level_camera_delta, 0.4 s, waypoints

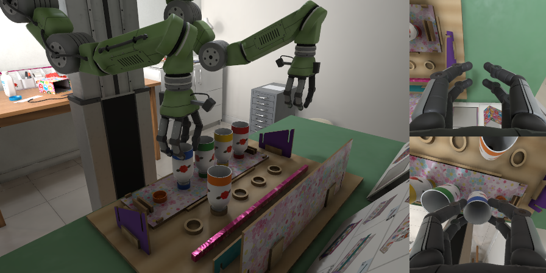R -57 292 595, 1 100 0, -51 1 -86, 36, tips 19 -26 146, 18 26 146, -18 25 146, -18 -26 146. L 299 258 848, 0 100 0, 70 0 72, 19, tips 18 18 146, 18 -17 146, -18 -18 146, -18 17 146. Base. Camera 1257, 0 40 92, 100 1 0

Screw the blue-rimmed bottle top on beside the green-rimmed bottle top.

R500501500500602500485t499502499i500495499m500496499r500505499 L500500500500500500501t500500499i500500500m500500500r500500500 B500500500
